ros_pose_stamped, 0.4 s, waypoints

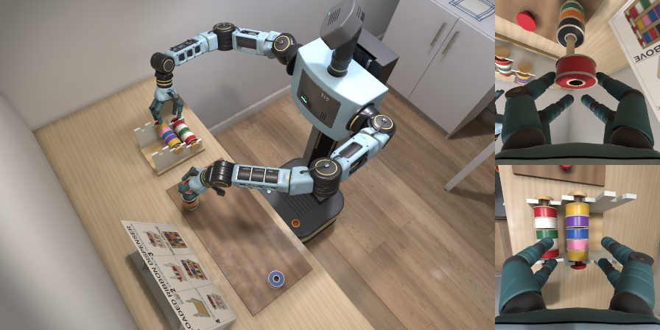R 545 -376 186, 25 31 -92, 97 0 26, 66, tips 19 -41 131, 19 41 131, -19 41 131, -19 -41 131. L 650 -49 217, 35 -54 -77, 84 54 0, 50, tips 19 31 131, 19 -36 131, -19 -13 127, -19 13 128. Base. Camera 860 524 1333, -33 -40 -86, -81 59 4
right_pose: {position: {x: 0.5449, y: -0.3761, z: 0.1863}, orientation: {x: -0.678, y: -0.707, z: -0.202, w: 0.020}}
right_gripper: {position: 0.0662}
right_thumb: {thumb_x: 0.0187, thumb_y: -0.0412, thumb_z: 0.1306}
right_index: {index_x: 0.0186, index_y: 0.0412, index_z: 0.1309}
right_middle: {middle_x: -0.0186, middle_y: 0.0414, middle_z: 0.1309}
right_ring: {ring_x: -0.0186, ring_y: -0.0411, ring_z: 0.1308}
left_pose: {position: {x: 0.6496, y: -0.0491, z: 0.2175}, orientation: {x: 0.449, y: 0.826, z: -0.163, w: 0.298}}
left_gripper: {position: 0.0504}
left_thumb: {thumb_x: 0.0186, thumb_y: 0.0307, thumb_z: 0.1311}
left_index: {index_x: 0.0186, index_y: -0.0359, index_z: 0.1313}
left_middle: {middle_x: -0.0186, middle_y: -0.0132, middle_z: 0.1274}
left_ring: {ring_x: -0.0186, ring_y: 0.0134, ring_z: 0.1275}
base: {forward: 0.0000, left: 0.0000, turn_left: 0.000}

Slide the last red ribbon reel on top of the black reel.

right_pose: {position: {x: 0.5449, y: -0.3750, z: 0.1865}, orientation: {x: -0.674, y: -0.710, z: -0.204, w: 0.023}}
right_gripper: {position: 0.0671}
right_thumb: {thumb_x: 0.0187, thumb_y: -0.0415, thumb_z: 0.1305}
right_middle: {middle_x: -0.0186, middle_y: 0.0421, middle_z: 0.1309}
right_ring: {ring_x: -0.0186, ring_y: -0.0418, ring_z: 0.1308}
left_pose: {position: {x: 0.6494, y: -0.0752, z: 0.2263}, orientation: {x: 0.453, y: 0.824, z: -0.164, w: 0.298}}
left_gripper: {position: 0.0363}
left_thumb: {thumb_x: 0.0186, thumb_y: 0.0221, thumb_z: 0.1295}
left_index: {index_x: 0.0186, index_y: -0.0202, index_z: 0.1288}
left_middle: {middle_x: -0.0186, middle_y: -0.0183, middle_z: 0.1288}
left_ring: {ring_x: -0.0186, ring_y: 0.0181, ring_z: 0.1288}
base: {forward: -0.0002, left: -0.0004, turn_left: 0.000}
